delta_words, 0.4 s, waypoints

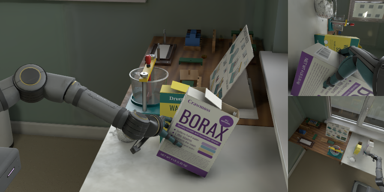R 92 698 1207, 74 65 18, -6 -20 98, 65, tips 9 -11 102, 23 69 107, 4 65 105. Base. Camera 821, -1 42 91, 100 1 0

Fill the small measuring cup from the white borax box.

R left 19 down 23 away 4 tipnear 3 tipright 12 close 15t499516502i498486499m500487496
